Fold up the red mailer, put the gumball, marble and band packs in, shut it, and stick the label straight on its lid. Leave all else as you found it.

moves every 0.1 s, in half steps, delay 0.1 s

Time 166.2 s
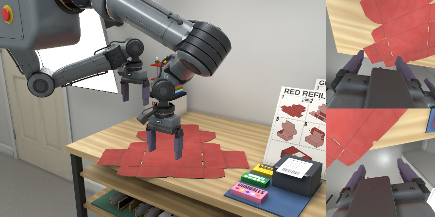C517 R499617504500600500580500440094e520524437 L471595578500600500580500440094e386569565

hold
R500494500 L500494500
R500482500e500482500 L500482500e500482500
R500466500e500466500 L500466500e500464500
R500454500e500456500 L500454500e500456500
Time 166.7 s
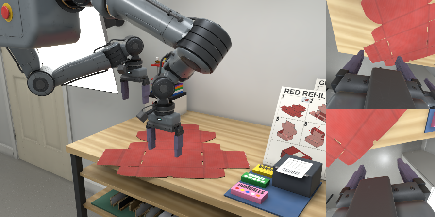C517 R499614504500600500580500440094e521522437 L471592578500600500580500440094e387567565

R500450500e502454500 L500450500e502458502
R500454500e502456500 L500452500e502458502
R500458500e500460500 L500458500e500458500
R500460500e500460500 L500462500e500458500
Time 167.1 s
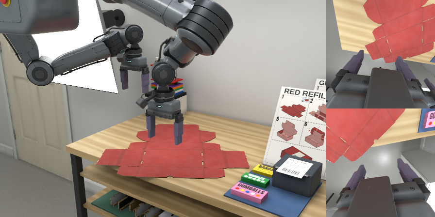C517 R499604504500600500580500440094e521512437 L471582578500600500580500440094e387558565

R500460500e500460500 L500462500e500460500
R500468500e498464500 L500466500e498462498
R500482500e496474500 L500480500e496470496
hold
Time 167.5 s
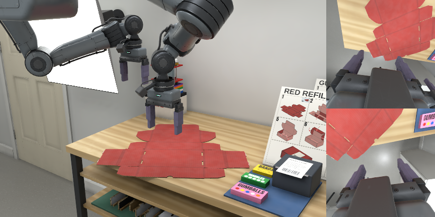C517 R499595504500600500580500440094e521504437 L471573578500600500580500440094e387549565

hold
hold
hold
R498500506 L498502500500502500460
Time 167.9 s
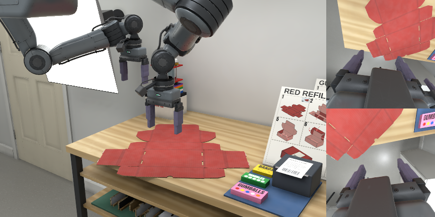C517 R499595504500600500580500440094e520502437 L471573578500600500580500440094e386547565

R489508534e496540530 L490510492500512500460
R477518566e501564566 L478520486500522500460
R468526595e508570602 L470528482500530500500
R464530609e510560626 L466532479500534500460
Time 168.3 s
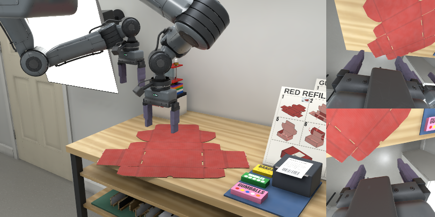C517 R496597511500600500580500440094e520510444 L469576576500600500574500433092e384548563

R462530615e510544638 L464536475500538500460
R462530617e510526640 L464536475500538500460
R462530615e506510642 L470532478500532500460
R466528607e500498632 L484516488500518500466
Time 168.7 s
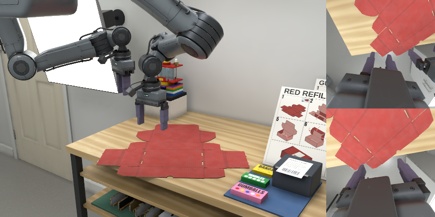C517 R488604535500600500580500440094e523520473 L461583571500600500553500415034e374551559

R481516564e497494580
R494504520e498496526
hold
hold
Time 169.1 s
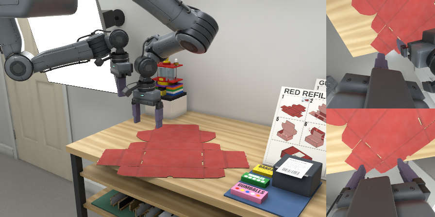C517 R484608550500600500580499440094e522520491 L459585569500600500546500411000e371552558

R500500502
Le502500490
Le504500480
Le506500476
